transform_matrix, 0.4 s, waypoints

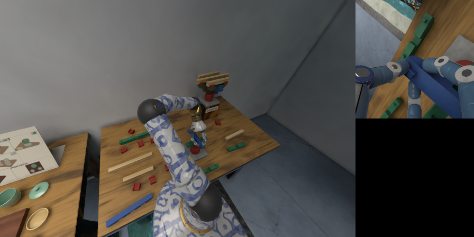R 322 -180 186, -58 2 -81, 81 -2 -58, 22, tips 0 -17 145, 17 10 146, -18 10 146. Base. Head -24 45. Camera 15 118 802, 65 -29 -70, -41 -91 0
matrix: 0.026 0.813 -0.582 0.322 1.000 -0.019 0.019 -0.180 0.005 -0.583 -0.813 0.186; gripper: 0.022; thumb: 0.000 -0.017 0.145; index: 0.017 0.010 0.146; middle: -0.018 0.010 0.146
base: 0.000 0.000 0.000
head: -0.422 0.782

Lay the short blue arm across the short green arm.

matrix: 0.021 0.856 -0.517 0.322 1.000 -0.016 0.016 -0.183 0.005 -0.517 -0.856 0.175; gripper: 0.007; thumb: 0.000 -0.016 0.145; index: 0.006 0.007 0.142; middle: -0.007 0.008 0.142
